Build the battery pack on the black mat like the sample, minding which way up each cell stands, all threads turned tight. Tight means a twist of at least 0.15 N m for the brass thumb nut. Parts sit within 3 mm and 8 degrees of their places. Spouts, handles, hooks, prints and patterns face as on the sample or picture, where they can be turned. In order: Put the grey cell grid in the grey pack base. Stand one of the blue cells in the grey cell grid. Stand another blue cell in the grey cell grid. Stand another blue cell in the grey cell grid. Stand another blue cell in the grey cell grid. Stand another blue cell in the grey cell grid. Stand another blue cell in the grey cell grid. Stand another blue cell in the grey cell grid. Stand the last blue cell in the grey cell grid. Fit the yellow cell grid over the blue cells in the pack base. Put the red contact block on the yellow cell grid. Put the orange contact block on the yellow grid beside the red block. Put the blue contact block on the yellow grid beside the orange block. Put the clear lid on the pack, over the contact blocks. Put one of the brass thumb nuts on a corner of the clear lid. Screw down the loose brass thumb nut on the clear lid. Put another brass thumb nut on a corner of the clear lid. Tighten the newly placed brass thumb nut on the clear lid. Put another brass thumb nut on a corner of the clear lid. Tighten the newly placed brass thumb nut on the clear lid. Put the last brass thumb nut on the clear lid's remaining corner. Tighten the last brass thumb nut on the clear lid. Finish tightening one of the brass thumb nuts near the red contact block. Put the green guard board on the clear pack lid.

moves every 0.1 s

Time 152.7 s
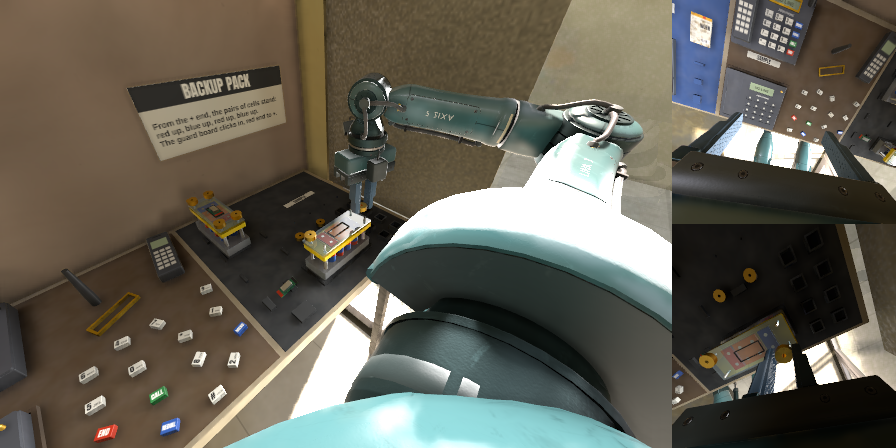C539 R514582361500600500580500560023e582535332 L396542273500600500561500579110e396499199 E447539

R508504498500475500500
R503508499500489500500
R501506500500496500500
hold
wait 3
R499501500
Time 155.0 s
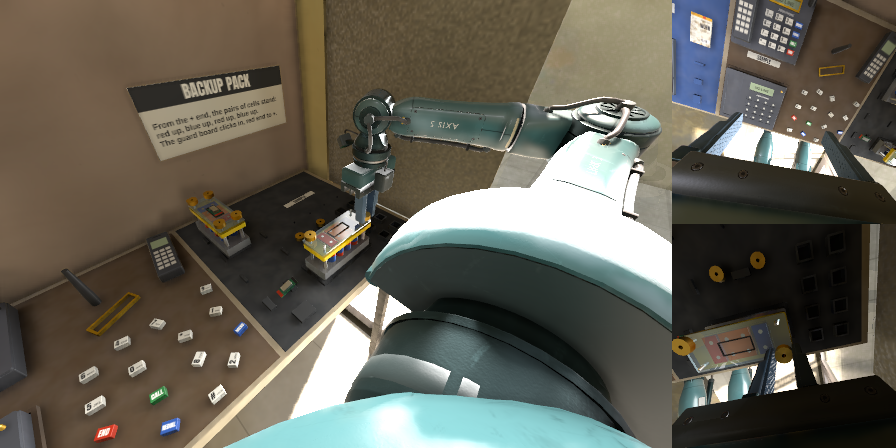C540 R517590361500600500568500573023e586536332 L398545273500600500560500580110e399501199 E447539

R499500500500523500500
R499500500500547500500
R499500500500554500500
R499500500500555500500
R500500500500555501500
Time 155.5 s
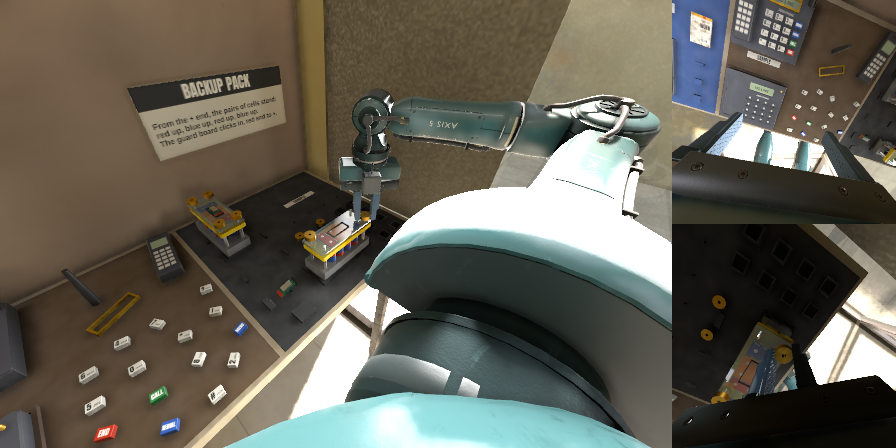C540 R517590361500600500600500495023e586535332 L398545273500600500560500580110e398501199 E447539

R500500500500555501500
R500500500500555500500e499502501
R500500500500555501500
R500500500500555501500
R500500500500555501500
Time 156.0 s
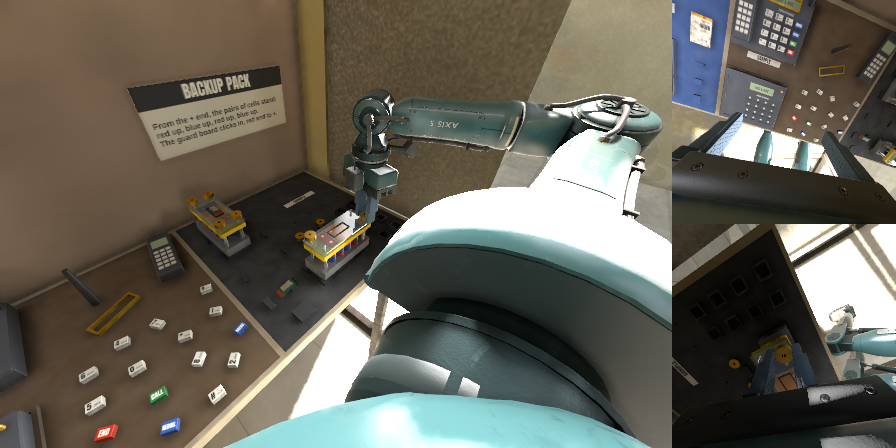C539 R515588360500600500545500411023e584532330 L396542273500600500561500579110e396499199 E447539

R500500500500555501500
R500500500500556500500
R500500500500555500500e499502501
R500500500500555501500
R500500500500555501500
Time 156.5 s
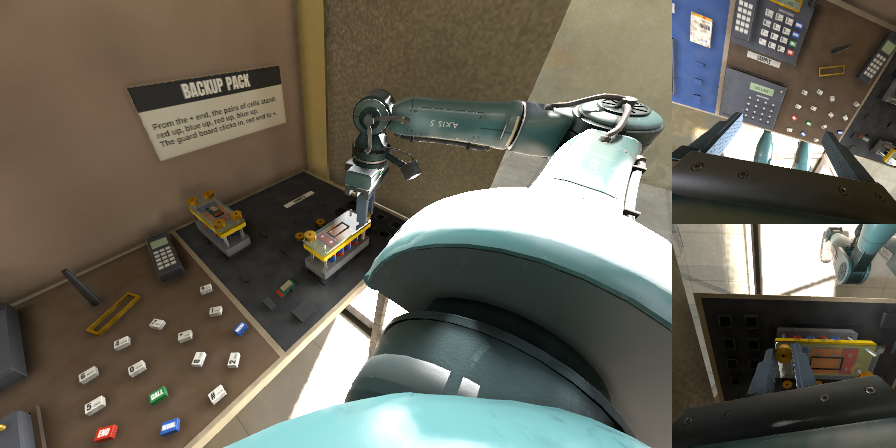C539 R515588360500600500453500412023e584532330 L396542273500600500561500579110e396499199 E447539

R500500500500555500500
R500500500499555500500
R500500499499555501500
R500500499500556501500e500503500
R499500499500556501500
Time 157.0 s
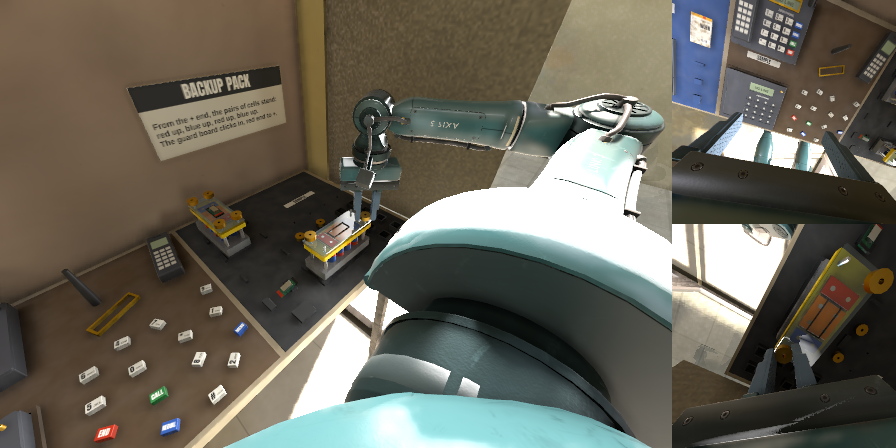C539 R515588360500600501400500508023e584532330 L396542273500600500561500579110e396499199 E447539

R499500500499555501500
R499500500499554501500
R499500499500555501500
R499500499500555501500
R499500500500555501500
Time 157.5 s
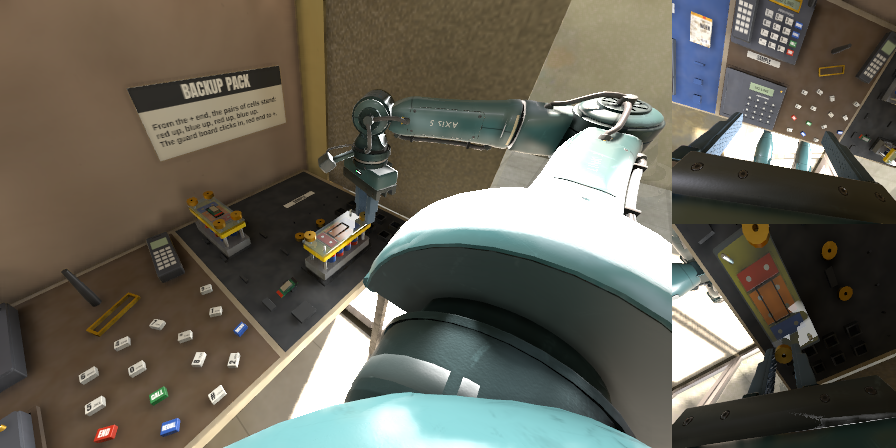C540 R517590361500600500457500590023e586534332 L398545273500600500560500580110e398501199 E447539

R499500500500552500510
R499500500500532500505
R499500500500511501500
R500500500
R501500500500496500500
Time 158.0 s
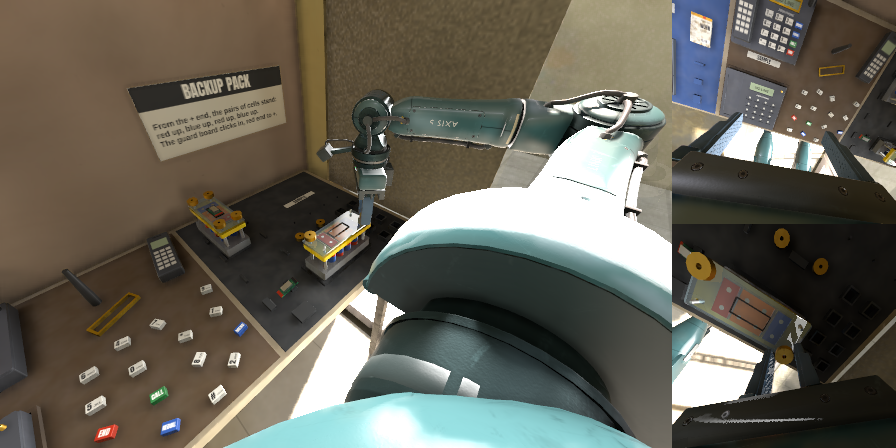C540 R516590361500600500494500600028e586534332 L398545273500600500560500580110e398501199 E447539

R500500500500476500500
R500500500500456500500e501504500
R500500500500447500500
R500500500501445500500
R500500500501444500500
